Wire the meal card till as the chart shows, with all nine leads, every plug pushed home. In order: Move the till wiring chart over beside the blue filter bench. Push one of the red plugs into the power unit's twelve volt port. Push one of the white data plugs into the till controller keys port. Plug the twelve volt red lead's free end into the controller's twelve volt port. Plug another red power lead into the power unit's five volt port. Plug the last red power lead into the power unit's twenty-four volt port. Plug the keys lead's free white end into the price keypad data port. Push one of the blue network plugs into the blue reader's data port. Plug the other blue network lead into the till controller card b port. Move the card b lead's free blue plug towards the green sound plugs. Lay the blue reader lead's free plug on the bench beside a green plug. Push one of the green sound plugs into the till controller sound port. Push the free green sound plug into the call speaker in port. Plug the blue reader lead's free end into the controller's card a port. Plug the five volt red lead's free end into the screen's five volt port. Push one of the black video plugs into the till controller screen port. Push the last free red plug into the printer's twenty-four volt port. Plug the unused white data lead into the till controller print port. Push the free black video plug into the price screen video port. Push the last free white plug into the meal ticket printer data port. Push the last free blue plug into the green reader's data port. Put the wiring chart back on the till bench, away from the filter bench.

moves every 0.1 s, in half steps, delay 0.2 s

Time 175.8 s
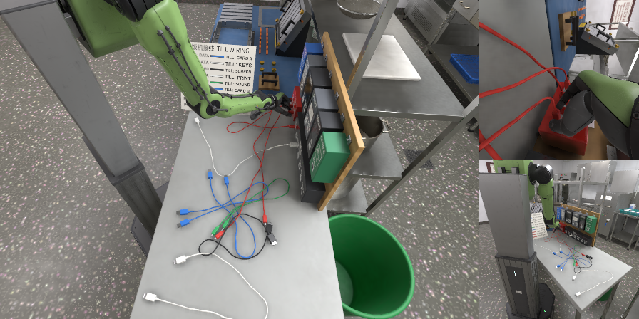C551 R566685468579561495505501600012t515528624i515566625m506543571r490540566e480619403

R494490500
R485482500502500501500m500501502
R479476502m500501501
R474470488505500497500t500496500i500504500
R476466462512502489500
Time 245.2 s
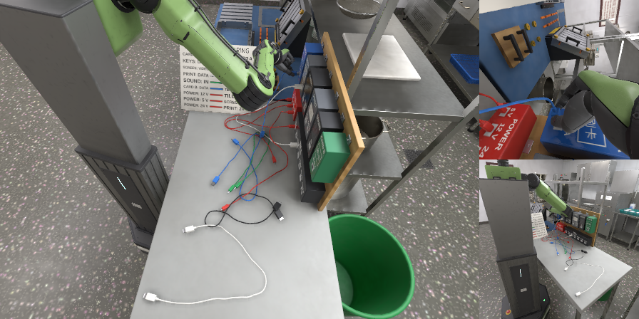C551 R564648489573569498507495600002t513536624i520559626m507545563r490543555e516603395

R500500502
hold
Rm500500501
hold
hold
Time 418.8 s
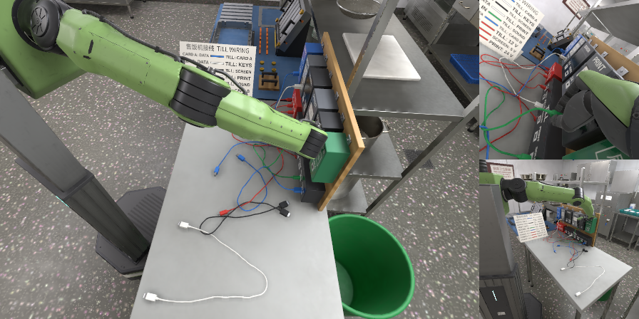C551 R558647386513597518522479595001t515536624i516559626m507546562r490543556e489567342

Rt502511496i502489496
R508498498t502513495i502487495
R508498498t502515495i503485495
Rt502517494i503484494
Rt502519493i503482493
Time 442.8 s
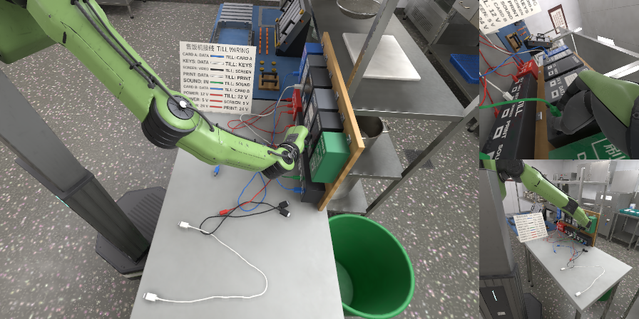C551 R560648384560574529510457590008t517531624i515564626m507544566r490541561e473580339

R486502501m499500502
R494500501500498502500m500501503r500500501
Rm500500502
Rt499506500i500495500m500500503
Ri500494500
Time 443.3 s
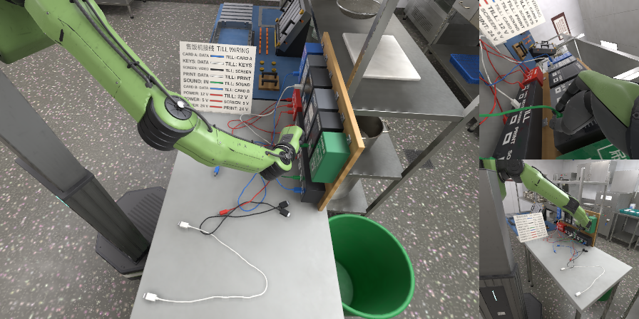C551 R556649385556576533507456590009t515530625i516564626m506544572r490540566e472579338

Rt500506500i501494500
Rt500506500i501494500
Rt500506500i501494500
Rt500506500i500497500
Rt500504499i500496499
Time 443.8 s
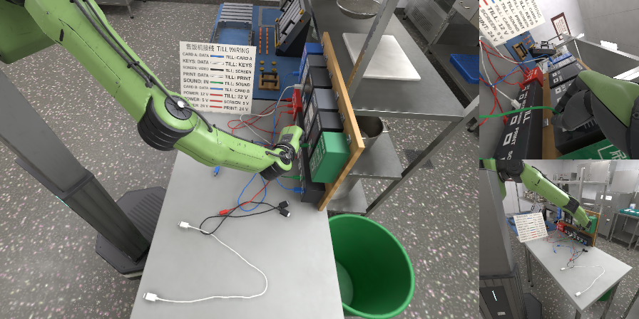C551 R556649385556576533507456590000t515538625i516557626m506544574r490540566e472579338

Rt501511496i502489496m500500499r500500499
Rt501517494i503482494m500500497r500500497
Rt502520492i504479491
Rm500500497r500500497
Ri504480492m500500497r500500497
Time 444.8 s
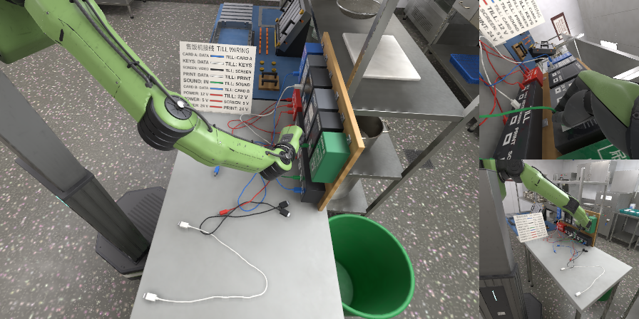C551 R556648385557576533507456590000t515540625i516554626m506544568r490540560e472579338

R515500495m500500497r500501498
R517500494500504498500
R519500492
Rm500501498r500502499
R517500492498502498500
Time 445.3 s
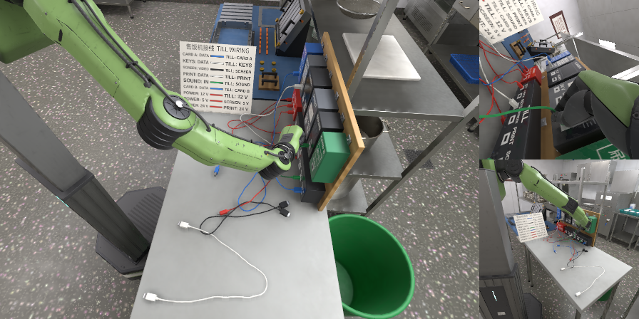C551 R557648385558575532508455589000t516540625i516553626m506544564r490541557e472580339

hold
hold
R519502494498504498500
R520502496
R519502494498504498500
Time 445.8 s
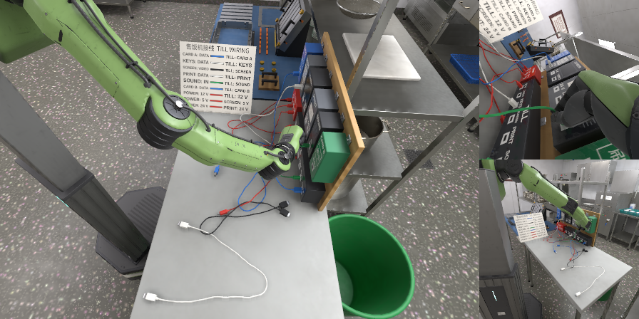C551 R557648385559575532508456589000t516540625i516553626m506545562r490543556e472580339

hold
hold
R523502493499504496500
R527502492499506496500
R526500490
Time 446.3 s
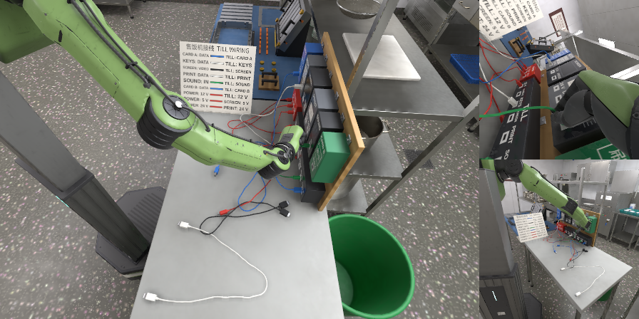C551 R557649385560574531509456589000t516540625i517553626m506545562r490543556e472581340

R528500490
hold
R524502488
R514504491496500501500t499513495i501489495m500500503r500499502
R510506492497498503500t498501498i499501499m500499506r500499505
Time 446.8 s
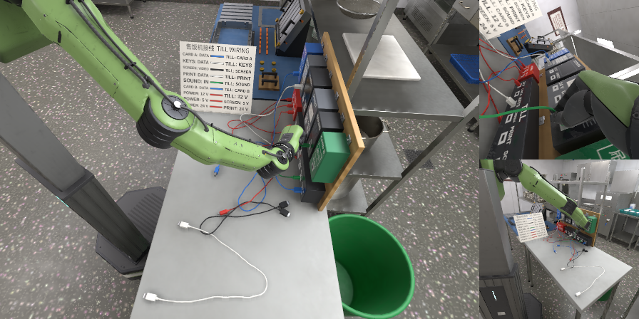C551 R557648386561573530510455589000t517539625i517552626m506545562r490543556e472582341

Rt498492500i498509500m500499510r500496507
Rt498490500i498511500r500498507
Rt498490500i498511500m500500505r500499505
Rt499496500i498510501m500500502r500501503
Ri498510501r500500502
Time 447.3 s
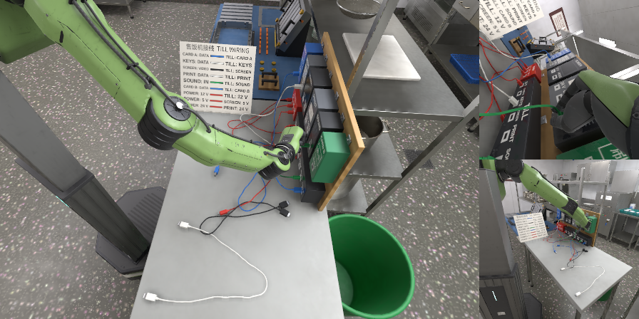C551 R557649385559575530509456589005t515531624i516558624m506544573r490540564e472581340

Rt500501500m500500501
Ri500499500
Ri500496500
hold
hold
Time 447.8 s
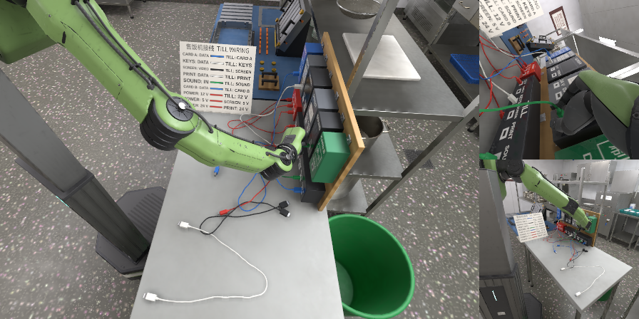C551 R559649384560575530510457590009t515531624i515566625m506544574r490540566e472581340

Ri500498500
R498498500
R488492503501492504500i500498500
R479484505501486506500
R474476504502484508500
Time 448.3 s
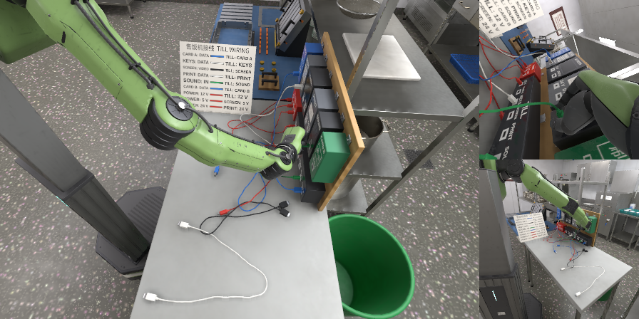C551 R558649385558575531508456590008t515531624i515563625m506544574r490540566e473580339

R476472501500484510500t500496500i500505500
R486476501490490512500t500494500i500507500
R497486503478498513500
R501496506470508511500
R502504510469514509500
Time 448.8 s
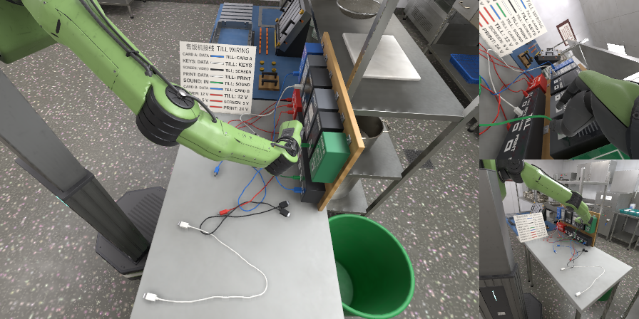C551 R553643385547583531503463593015t515526624i515568625m506544574r490540566e476569334

R498508511470516505500
R494508510472516502500
R490506510476518501500
R486506509477520499500
R481506508479522497500
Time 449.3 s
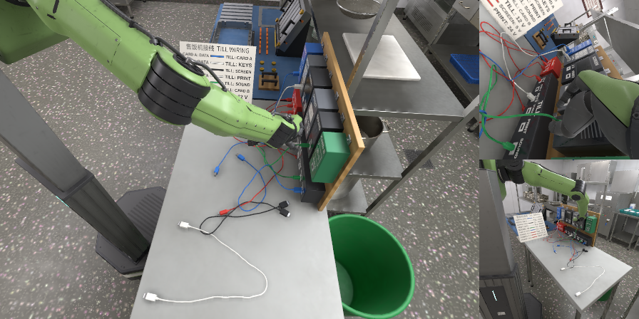C551 R552645387545589503517488598016t515525624i515569625m506544574r490540566e480558334

R479502507480524494500
R477496507484526493500
R477492505488528492500
R478490503494528491500
R478486503495528489500
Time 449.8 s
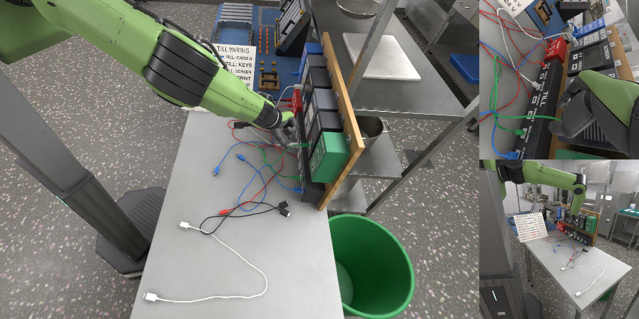C551 R546645388546585475542504591017t515525624i515569625m506544574r490540566e484550336

R478482501498530490500
R477482499502530491500
R474484496502530491500
R470488492503530493500
R465492489505530495500
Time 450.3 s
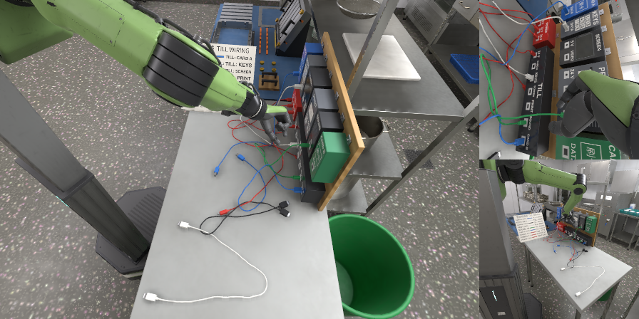C551 R541642388545581463563500578017t515525624i515569625m506544574r490540566e484551336

R460496484505530497500
R452504480502526500500
R448512477500522502500
R449518475499518504500
R455520475499512506500
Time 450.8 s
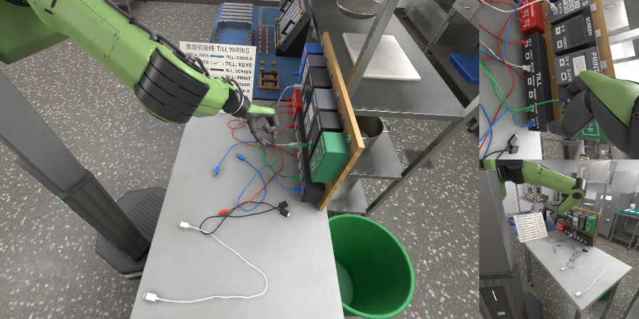C551 R530641383537581455581496558017t515525624i515569625m506544574r490540566e480556333

R472514484499506504500
hold
hold
hold
R498500500
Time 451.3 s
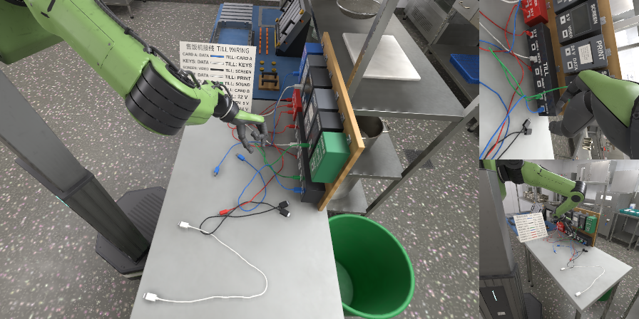C551 R522644379530582452586499552017t515525624i515569625m506544574r490540566e477560330

hold
B499500504
B497500515
B494500531
R501498504 B491500545
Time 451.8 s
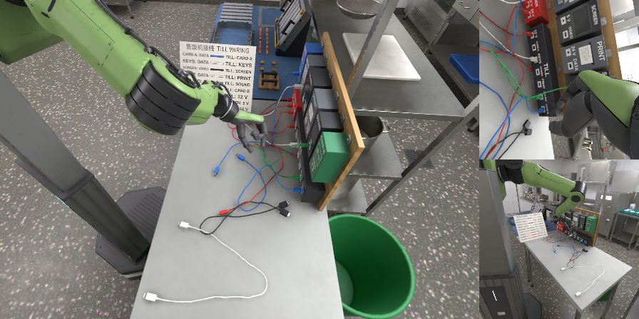C551 R521644380531582452585499552017t515525624i515569625m506544574r490540566e477560330

R499498504 B489499557
R498500502 B487499565
B486499569
B486499568
B487499565
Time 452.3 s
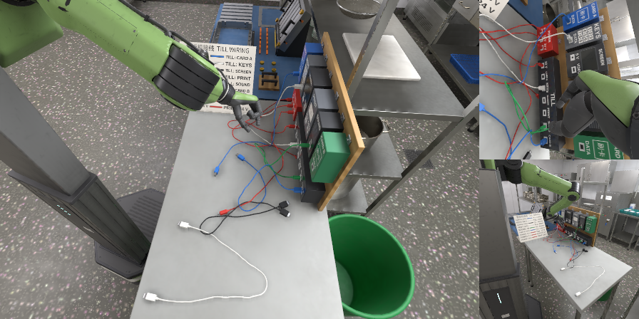C551 R518644409541582460571499570017t515525624i515569625m506544574r490540566e485561350

B489499557
B491499546
B494500531
R500500498 B497500516
B499500508
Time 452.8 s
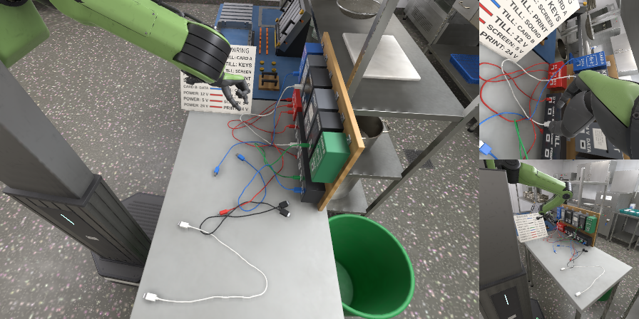C551 R509644432548582468557499582017t515525624i515569625m506544574r490540566e488561366

R500500498 B500500512
B501500517
B500500512
hold
hold
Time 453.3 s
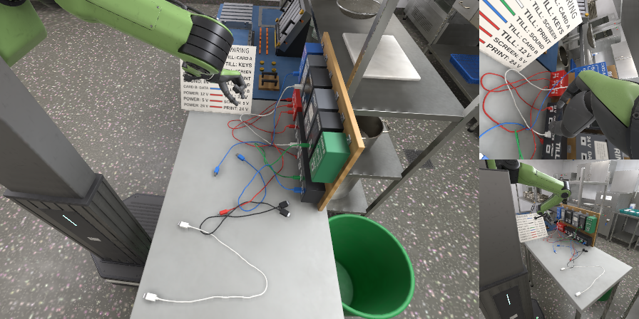C551 R507644438549582471552499585017t515525624i515569625m506544574r490540566e489560373

hold
hold
hold
hold
hold
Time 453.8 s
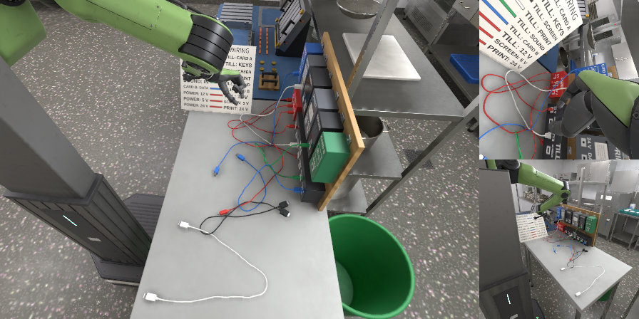C551 R507644438549582471552499585017t515525624i515569625m506544574r490540566e489560374

hold
hold
R500506500e500506500
R499518502e500518500
R499530502e500530500
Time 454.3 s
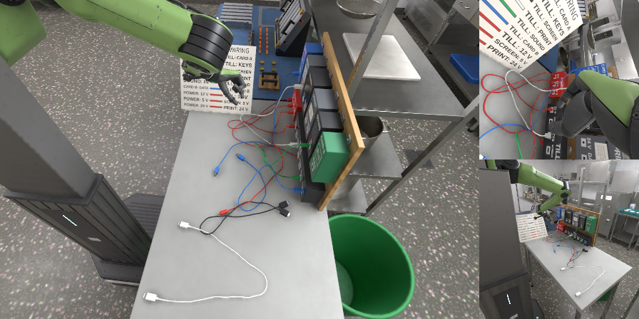C551 R507644438549582471552499585017t515525624i515569625m506544574r490540566e489560374

R498542499e497546495
R499554498e492560490
R500554500e492562492
R499548502e495552497
R498546499e499546498
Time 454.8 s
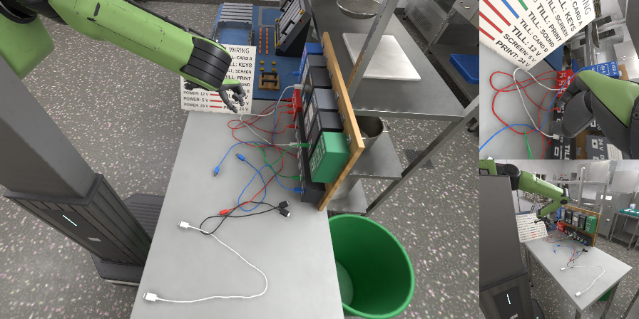C551 R507656438548582470553500585017t515525624i515569625m506544574r490540566e488574372

R498546499e499544498
R500546500e500544500
R500544500e500544500
R498544499e500542500
R498542499e501538502
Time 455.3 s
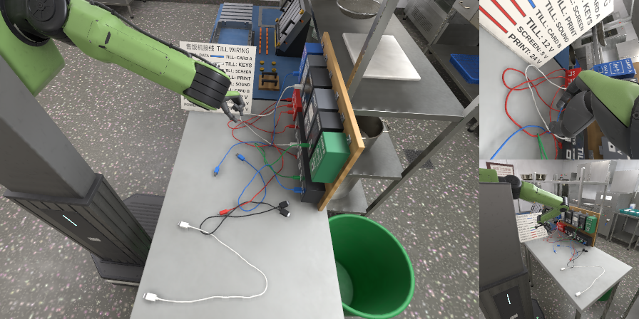C551 R507669438548582470553500585017t515525624i515569625m506544574r490540566e488586372

R498534499e510524511
R498520499e508512508
hold
hold
R492502481500514500500
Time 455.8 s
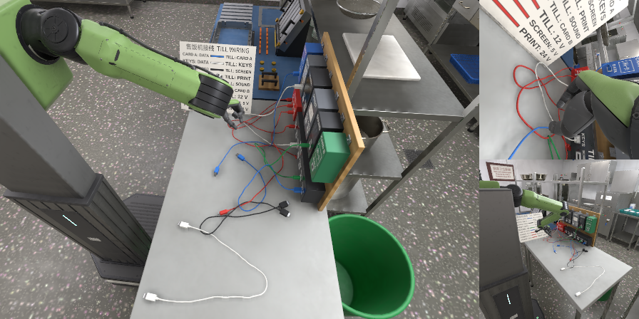C551 R507676438549582471552499585017t515525624i515569625m506544574r490540566e489592374

R487508463502528501500
R481510454502534501500
R480510449501538498500
R478510443499544498500
R473512435497546497500
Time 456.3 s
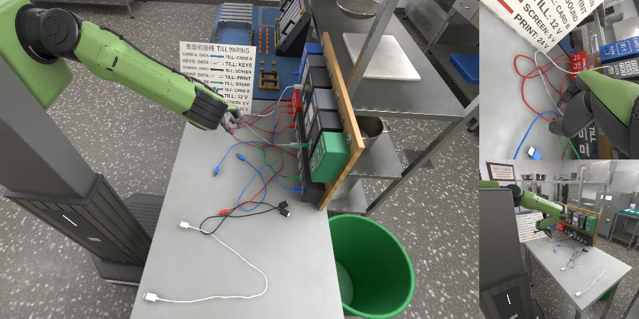C551 R503678430542582462569498573017t515525624i515569625m506544574r490540566e486598370

R471512428495546497500
R472512426495546495500
R471514430493546494500
R471518437491542496500
R477528453490534499500
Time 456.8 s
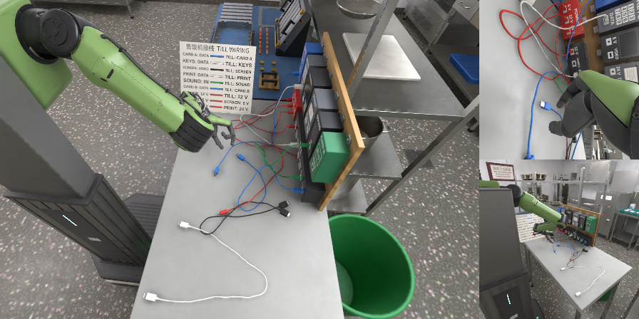C551 R495681411525580445593496537017t515525624i515569625m506544574r490540566e477611363

R485532469491526502500
R491522485496516501500
hold
R500500500
hold
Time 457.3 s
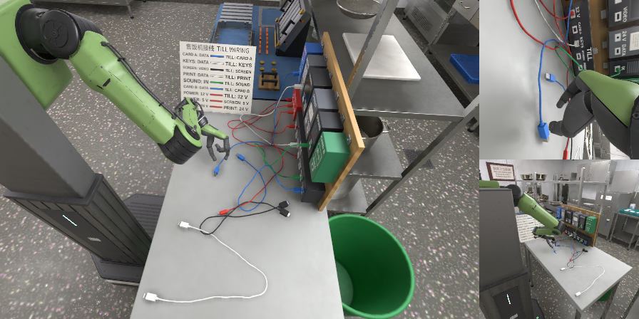C551 R490687401510576436599498513017t515525624i515569625m506544574r490540566e468621361

hold
hold
hold
R499500498
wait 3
R497502495503506497500t501505500i500495500
R493504488505512495500
